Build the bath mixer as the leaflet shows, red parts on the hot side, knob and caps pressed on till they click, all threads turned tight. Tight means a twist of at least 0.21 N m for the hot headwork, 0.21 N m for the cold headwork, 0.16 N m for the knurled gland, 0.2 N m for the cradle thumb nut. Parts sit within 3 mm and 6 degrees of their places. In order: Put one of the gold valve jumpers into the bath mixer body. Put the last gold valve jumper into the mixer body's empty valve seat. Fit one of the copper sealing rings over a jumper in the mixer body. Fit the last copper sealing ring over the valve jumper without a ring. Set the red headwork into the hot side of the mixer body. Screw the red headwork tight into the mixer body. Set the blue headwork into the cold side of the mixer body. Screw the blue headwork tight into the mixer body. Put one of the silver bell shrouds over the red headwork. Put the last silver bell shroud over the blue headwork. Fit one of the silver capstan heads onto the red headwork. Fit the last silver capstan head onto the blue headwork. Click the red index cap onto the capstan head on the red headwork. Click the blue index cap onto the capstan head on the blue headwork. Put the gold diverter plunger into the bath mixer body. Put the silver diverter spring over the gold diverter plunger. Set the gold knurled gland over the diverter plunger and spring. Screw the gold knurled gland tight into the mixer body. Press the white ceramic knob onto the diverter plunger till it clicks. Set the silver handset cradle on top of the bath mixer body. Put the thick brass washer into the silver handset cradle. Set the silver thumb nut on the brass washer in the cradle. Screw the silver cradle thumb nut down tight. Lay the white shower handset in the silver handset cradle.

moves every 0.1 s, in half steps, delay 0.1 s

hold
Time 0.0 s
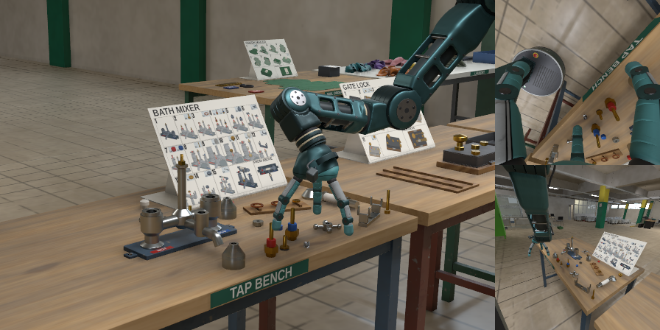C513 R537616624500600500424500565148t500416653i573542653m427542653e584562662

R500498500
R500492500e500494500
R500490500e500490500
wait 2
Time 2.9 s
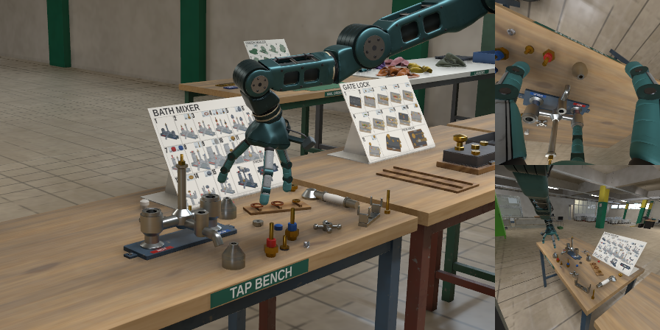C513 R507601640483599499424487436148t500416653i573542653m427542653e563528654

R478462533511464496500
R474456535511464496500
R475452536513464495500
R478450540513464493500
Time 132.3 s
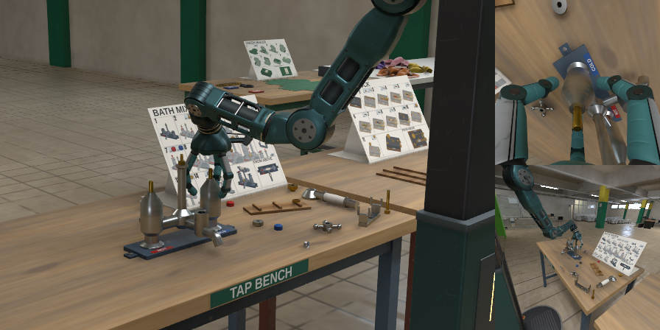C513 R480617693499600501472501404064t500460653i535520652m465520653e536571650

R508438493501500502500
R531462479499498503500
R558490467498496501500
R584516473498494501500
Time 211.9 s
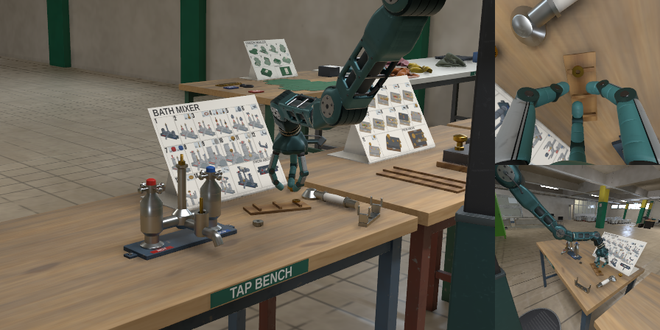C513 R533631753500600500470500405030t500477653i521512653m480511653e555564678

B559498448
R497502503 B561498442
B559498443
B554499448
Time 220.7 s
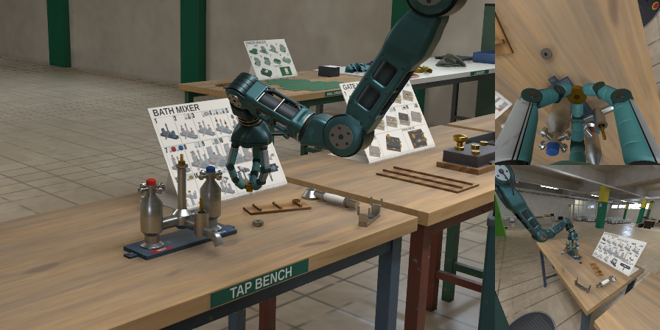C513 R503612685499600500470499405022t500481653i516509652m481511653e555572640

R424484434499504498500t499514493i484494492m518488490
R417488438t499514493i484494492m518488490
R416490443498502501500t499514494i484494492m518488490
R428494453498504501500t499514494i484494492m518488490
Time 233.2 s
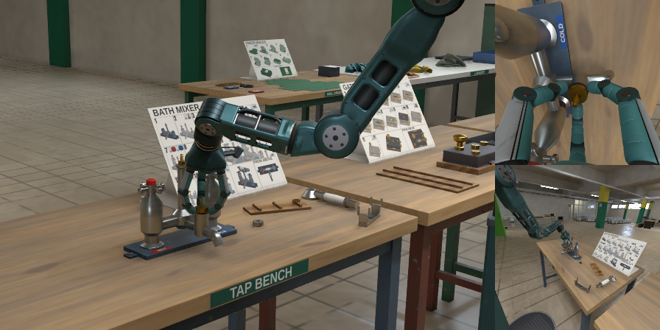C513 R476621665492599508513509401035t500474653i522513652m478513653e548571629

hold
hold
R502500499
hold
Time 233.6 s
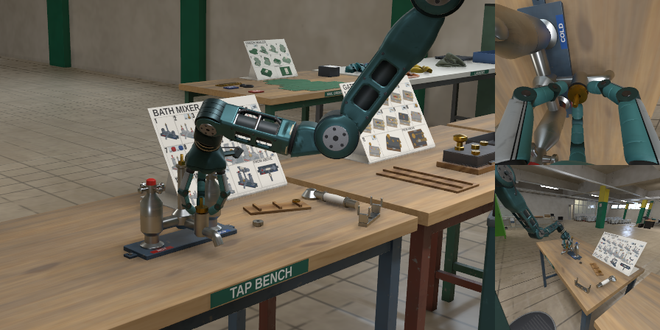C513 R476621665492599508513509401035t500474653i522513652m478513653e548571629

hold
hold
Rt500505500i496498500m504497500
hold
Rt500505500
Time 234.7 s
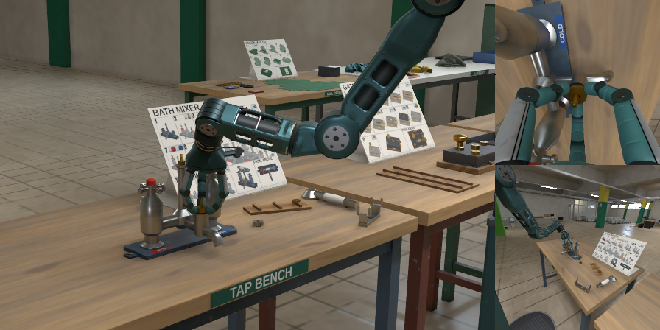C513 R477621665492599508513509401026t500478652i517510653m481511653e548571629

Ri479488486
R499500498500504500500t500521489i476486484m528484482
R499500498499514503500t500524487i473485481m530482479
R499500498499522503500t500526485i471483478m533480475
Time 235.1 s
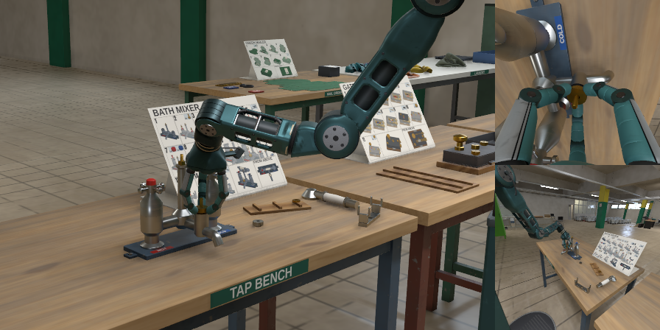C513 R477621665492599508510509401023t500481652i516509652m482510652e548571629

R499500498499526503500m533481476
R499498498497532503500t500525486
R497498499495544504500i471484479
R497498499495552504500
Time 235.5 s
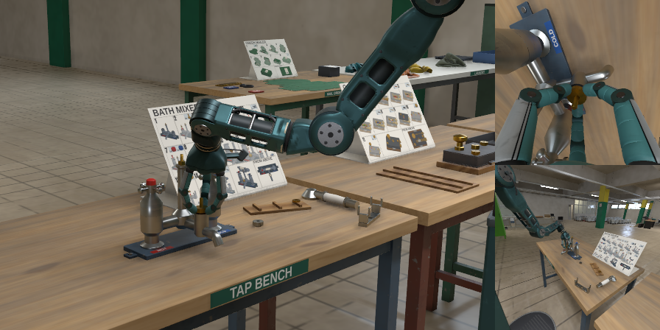C513 R477621665492599508490507401022t500481652i515509651m482511652e545569629

R498498501498554505500
R498498501498542505500
R498498501499524503500
hold
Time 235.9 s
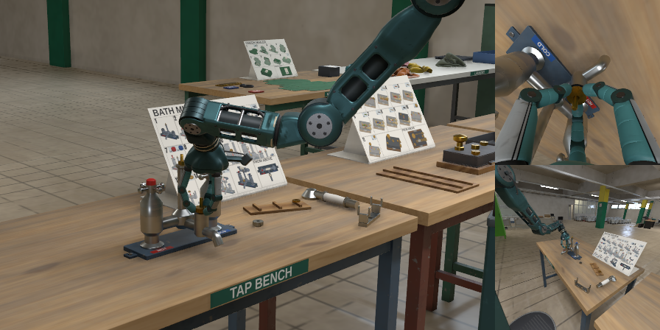C513 R477621664492599508459504409022t500482652i515509651m482511653e540565630

hold
R498498501499512503500
R498498501499524503500
R498498501497528503500i471485479
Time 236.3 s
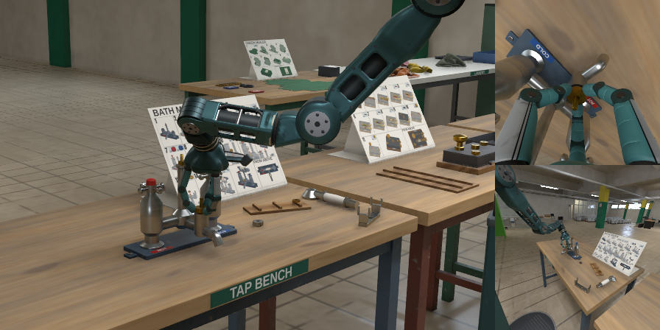C513 R477621664492599508454504411022t500482652i515509651m481511653e539564631

R497498503497528503500i471485479m533480475
R497498503499520503500i471485479m533480475
Ri471485479m533480475
Ri471485480m533480476
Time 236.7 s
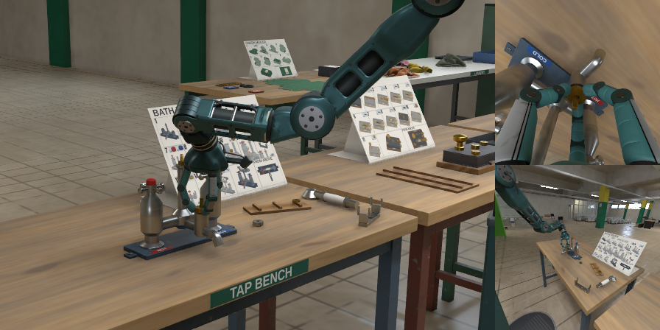C513 R477621664492599508442502418022t500481652i515509651m482510652e536562632

Ri471485480
Rt500520490i477489486m526484483
Rt500507497i492496496m509494495
Rt500499500i501500500m499500500
Rt500499500m499501500
Rt500499500i501501500m498501500
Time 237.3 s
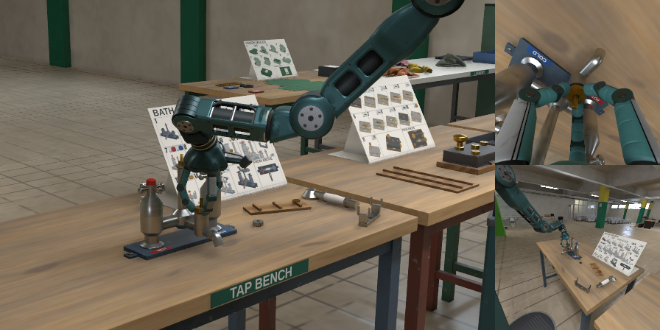C513 R477621664492599508442502419025t500479652i517510652m481511653e535561632

Rt500498500i501501500m498501500
Rt500496499i502501499m497502499
Rt500497499
Rt500499500m499501500
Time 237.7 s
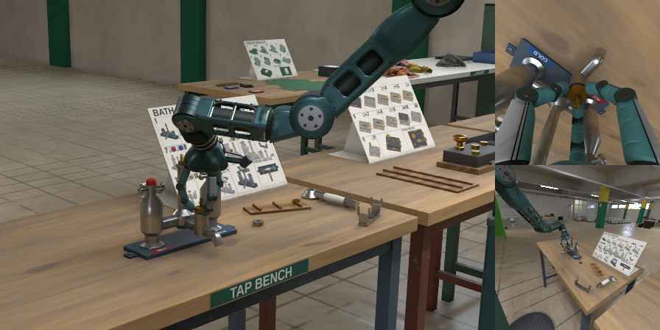C513 R477621665492599508441502419031t500476652i519511652m479512652e535561632

hold
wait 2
R502496499
R502478499i501500501
R499456498t500499500i501501501
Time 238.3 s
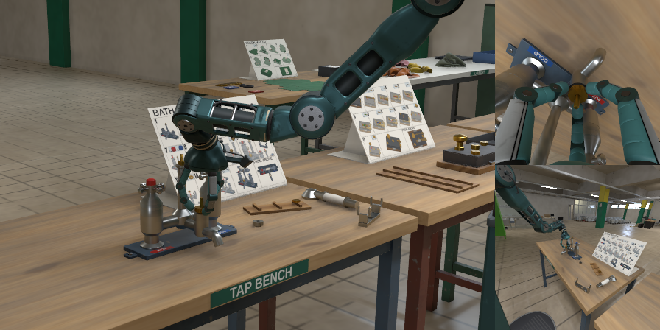C513 R477620665492599508441502419032t500476652i520512651m478513653e536561632

R495446493500496500500i502501501
R488448483501490497500
R475458458501486497500
R460468435501482497500
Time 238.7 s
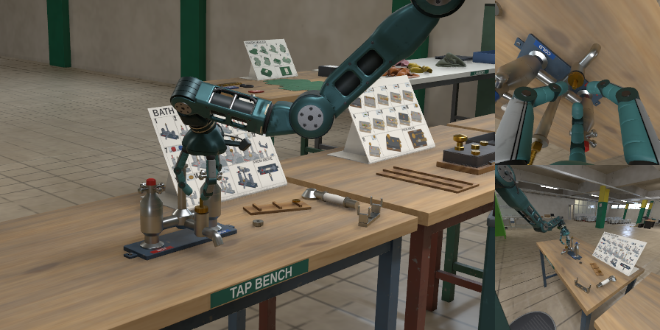C513 R475610662492599509445503417034t500475652i521512652m478513653e535561631

R454478419501482497500
R453480415501482497500
R453478415501482497500
R453474415502482499500
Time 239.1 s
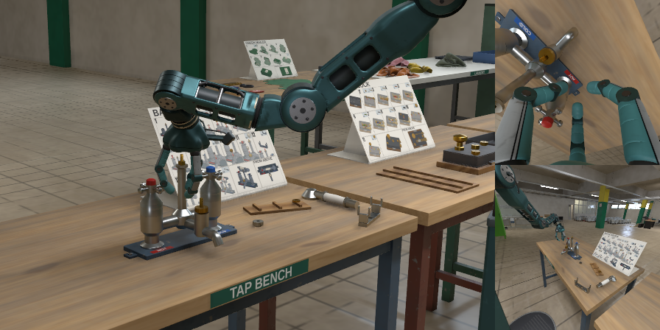C513 R466605646492599509456504410034t500475652i522513652m478513653e529556623

R456472416502482499500
R458472417500482500500
R465476430500484500500
R473482446500488500500
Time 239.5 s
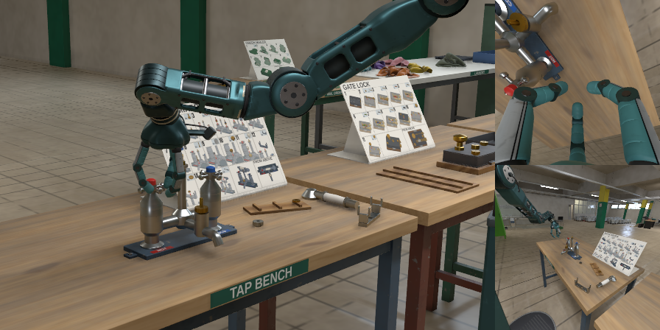C513 R457599628492599509468506405034t500475652i522513652m478513653e522547614

R486490471500492500500
hold
hold
R501500502
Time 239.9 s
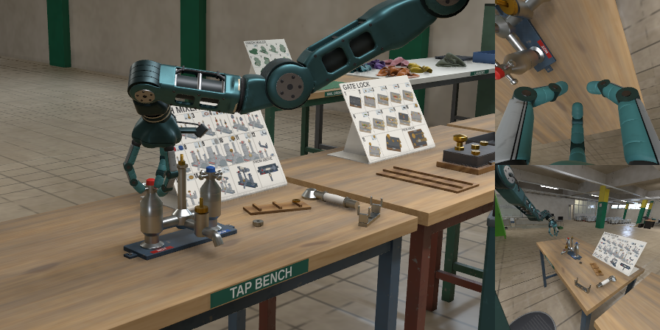C513 R454598623492599509473506404034t500475652i522513652m478513653e519543610

B500500500
B505500497
B515500492
B526500488
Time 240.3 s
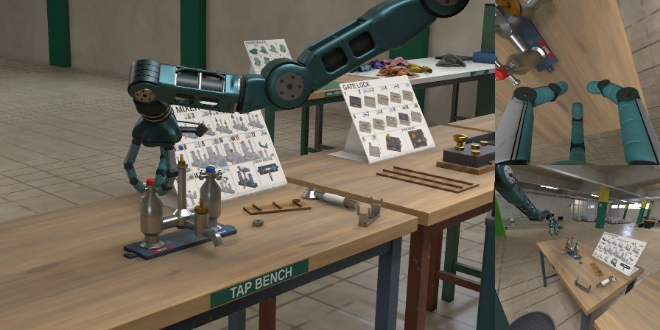C513 R454597625492599509471506404034t500475652i522513652m478513653e519543611

R494504506 B536500487
B546500484
B554500478
R497502503 B560500473
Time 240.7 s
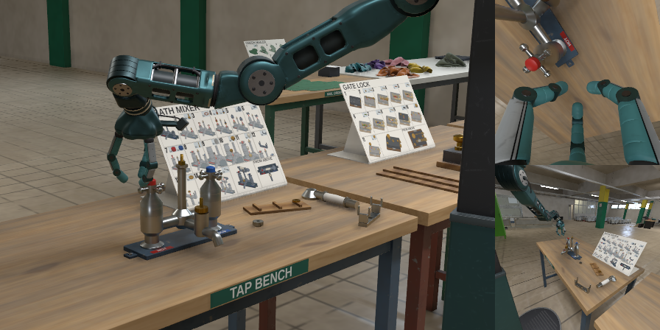C513 R440597643492599509465506406034t500475652i522513652m478513653e507543623

B565499468
B568499465
B570499464
B570499463
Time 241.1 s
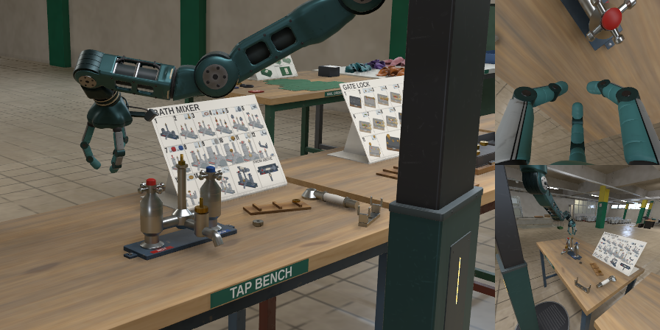C513 R420597674493599510456506410034t500475652i522513652m478513653e485543646

B567499463
B563499464
B557499467
B550499470
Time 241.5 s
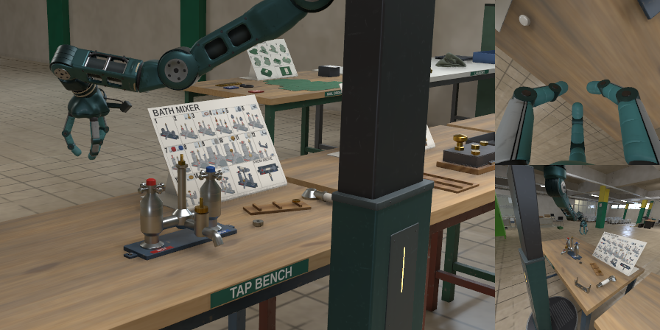C513 R403598707495599510447506415034t500475652i522513652m478513653e465543673

B541500476
B532500481
B522500487
R502496493 B511501492
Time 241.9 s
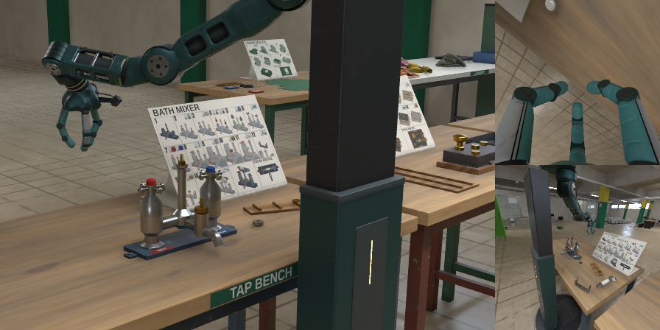C513 R395598728495599510442506419034t500475652i522513652m478513653e453543692

hold
R504496494
hold
hold
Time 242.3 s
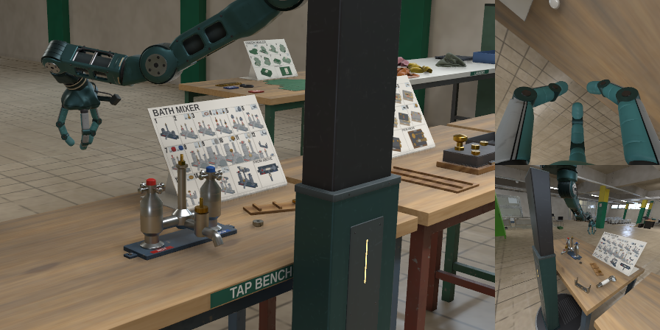C513 R395597729495599511441506419034t500475652i522513652m478513653e452543695

hold
hold
hold
hold
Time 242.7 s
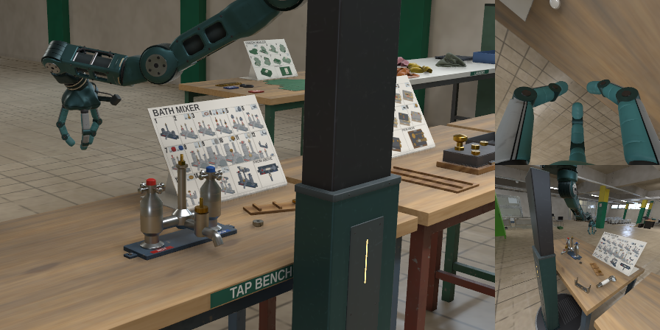C513 R395598730495599511441506419034t500475652i522513652m478513653e452543695

R517516505499500498500 B500500500
R533536516499500496500
R551556524498500494500
R561566529496498495500
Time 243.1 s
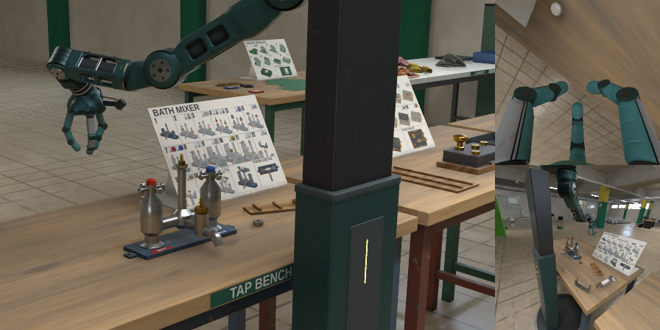C513 R400602732497599510441507419034t500475652i522513652m478513653e454546696

R570572531496498495500
R572570530498498494500
R573570527498498494500
R571570528498498494500
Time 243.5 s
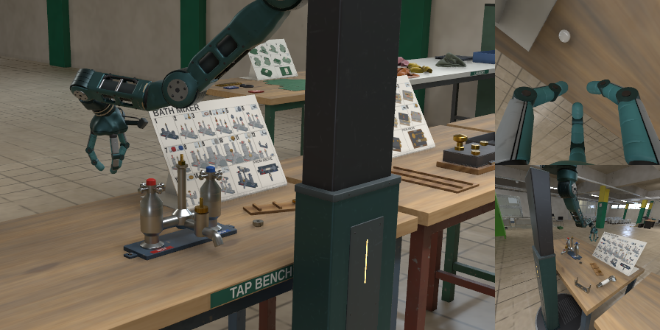C513 R414617738501600508443507418034t500475652i522513652m478513653e465557698

R573568527498500494500
R571564526498500494500
R563556522497498497500
R548542517
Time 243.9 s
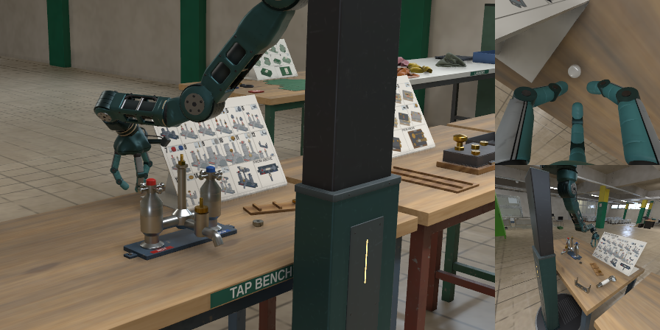C513 R429631744505600506443508418034t500475652i522513652m478513653e475566699

R526522508499500498500
R509508501
hold
hold
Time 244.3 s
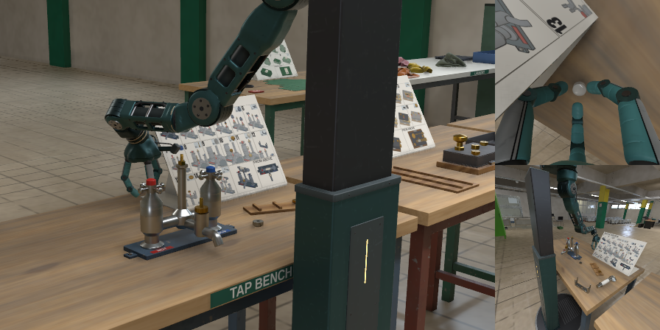C513 R434635745506600505444507418034t500475652i522513652m478513653e480569700

hold
hold
R498498501
hold
hold
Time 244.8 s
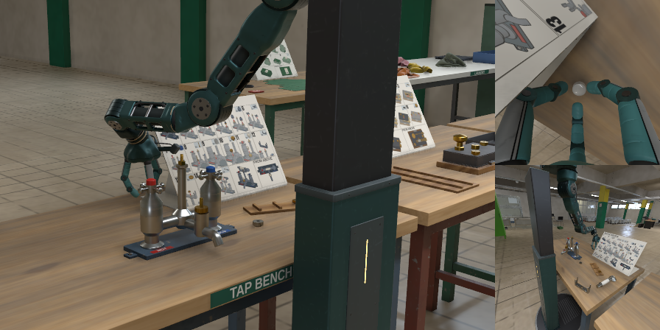C513 R434635745506600505444507418034t500475652i522513652m478513653e480568700

hold
R499512498t500499500i501501500m499501500
R499526496
R501532496
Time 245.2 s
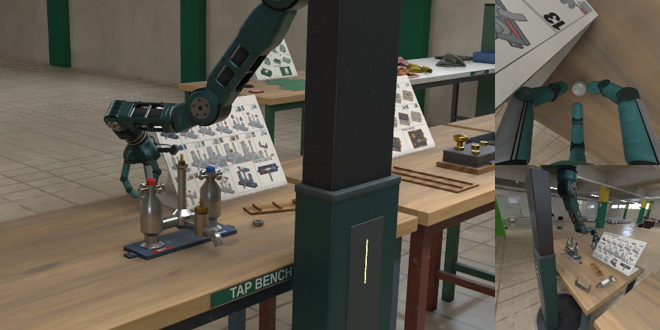C513 R434637745506600505444507418035t500474652i522513652m478513653e479568700

R499530498t500499500
R499518498
hold
R500500500
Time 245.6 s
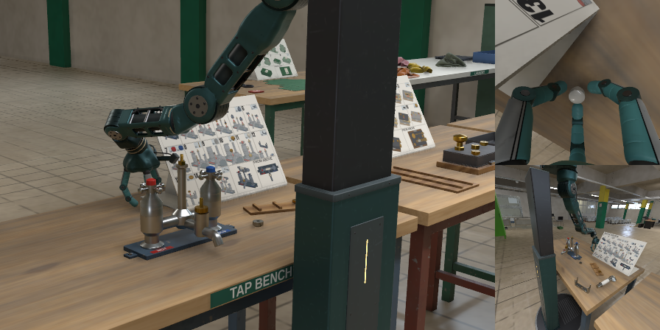C513 R433642744506600505444507418037t500473652i523513652m477513653e478567700

hold
Rt500502500i498499500m503498500
Rt500505500i496498500m505497500
hold
Rt500505500i496498500m505497499
Rt500505500i496498500m505497499
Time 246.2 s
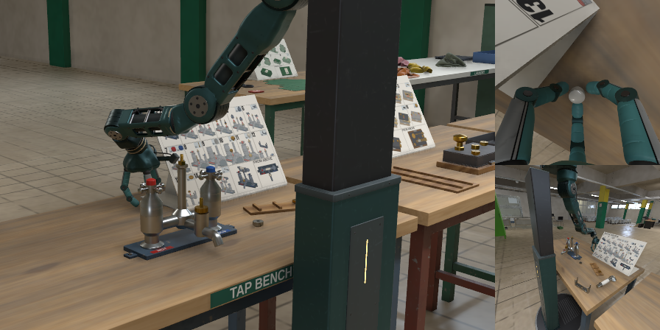C513 R433642744506600505444507418029t500477652i520512652m481511653e478567700

Ri496498500m505497500
Rt500505500i496498500
Rt500499500i499499500m499500500
Rt500506497i493496496m508496495
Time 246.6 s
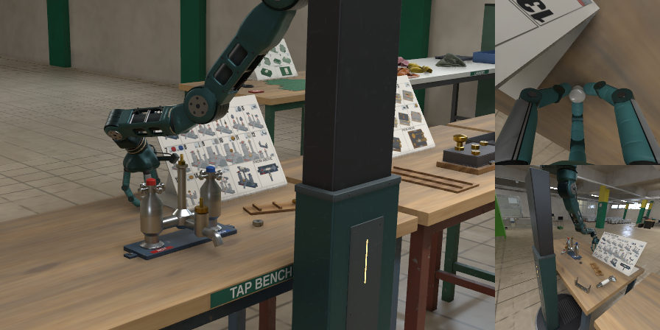C513 R433642744506600505444507418022t500481653i517510653m484509653e478567700

Rt500512494i486492492m515491491
hold
hold
R498478494502500499500
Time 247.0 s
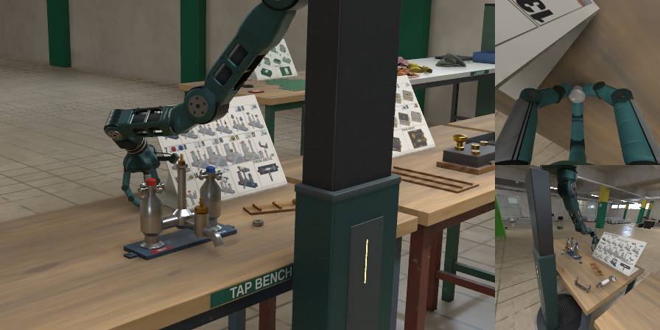C513 R433642744506600505444507418019t500482652i516509652m485509652e478567700

R493456486506500500500
R490440459508498499500
R497436437508498499500t500512494i486492492m515491491
R522436443508500504500t500514493i484490491m517490490
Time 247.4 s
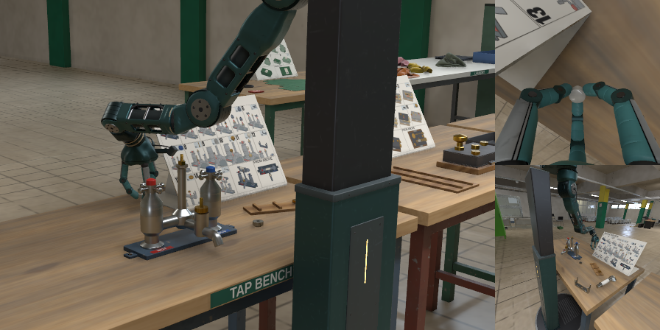C513 R432634741506599509444510418019t500482652i516509652m485509652e480569697

R552440467505502507500t500516492i482489489m519489488
R579444496503506509500
R596446519501510510500t500515493
R603452534503514509500m519489489
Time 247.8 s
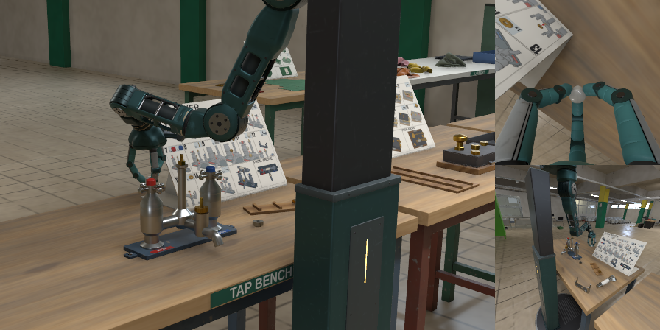C513 R441621733501599513442511419019t500482652i515509651m485509651e492577690

R604456538505516509500
R602458538505516507500
R602460536505516507500
R603460534506518506500
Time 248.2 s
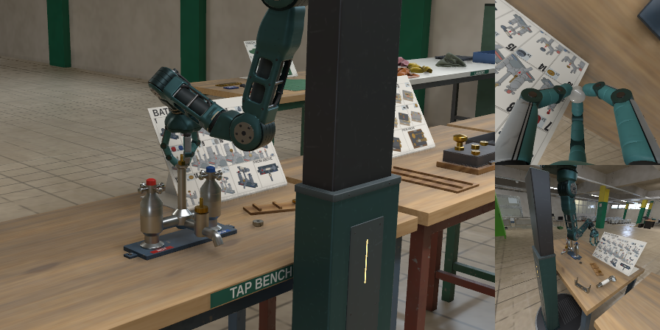C513 R462612741495599516434509426019t500482652i515509651m485509652e507581688

R605460533508522506500
R606460535508524506500
R601462534508526504500
R587466531506526504500
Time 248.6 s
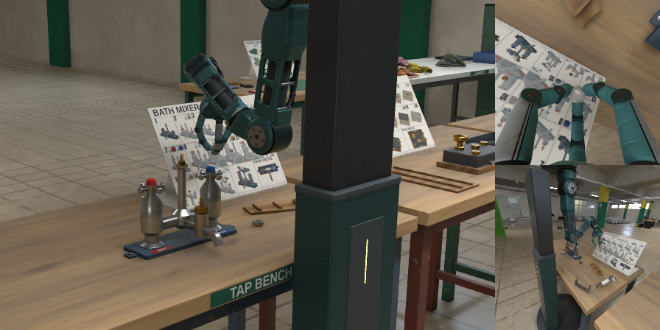C513 R484603748492597521423508437019t500482652i515509651m485509652e516583686

R566474526505524502500
R538486516
Rt500513494i485491492m516490491
Rt500511495i488493494m513492493
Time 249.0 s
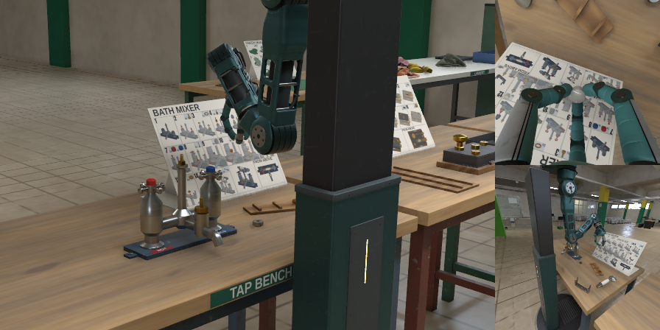C513 R498597753493596526414507449019t500482652i515509651m485509652e518583686

Rm513492493
R500500500500502500500m513492493
Rm513492493
B499500502
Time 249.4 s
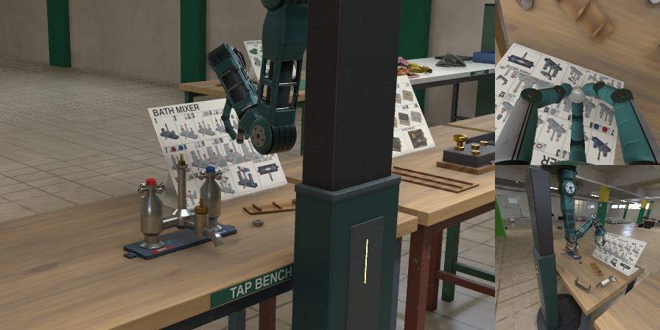C513 R498597753494596526414508450019t500482652i516509652m485509652e518583687

B495500508
B489500518
B483500529
B478499539
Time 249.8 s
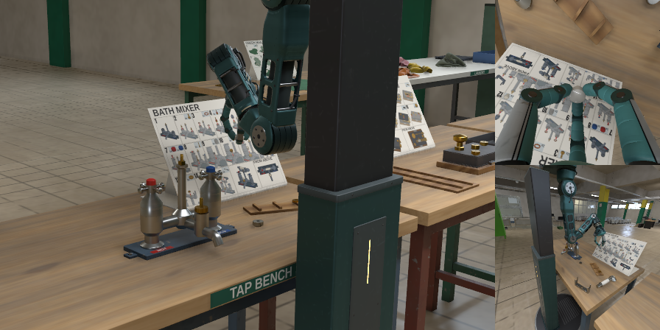C513 R497598752493596525415508448019t500482652i516509652m485509652e519583685

R502498495 B473499548
R501498496 B469498555
R499498498500498500500 B465498562
B460497569
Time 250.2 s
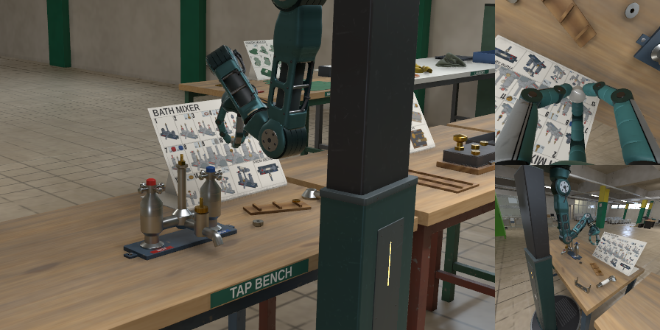C513 R494597738490596524422508437019t500482652i516509652m485509652e524583675

B457497573
B455497577
B453496580
B451496584
